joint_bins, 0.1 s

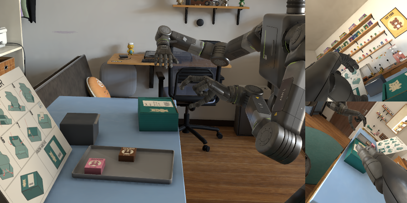R joints 46 53 -22 76 110 -103 -77, 438 -368 992, -1 28 -96, -5 96 28, 29, tips 56 104 74, 27 143 96, 4 153 102, -18 145 97, -40 122 85. L joints 24 32 -81 135 -71 -92 79, 365 64 1001, 88 6 -48, -47 -7 -88, 62, tips 15 -9 124, 23 -85 125, 6 -85 125, -10 -41 65, -21 -40 59. Torso joints 325. Base. Camera 456 1342 1341, 2 -96 -27, -100 -3 3

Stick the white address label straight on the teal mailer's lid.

128 128 128 128 128 128 128 77 128 128 128 128 128 128 128 128 128 128 128 128 128 128 128 128 133 130 133 129 129 129 178 128 132 128 128 125 128 128 124 128 128 128 128 128 128 128 128 128 128 128
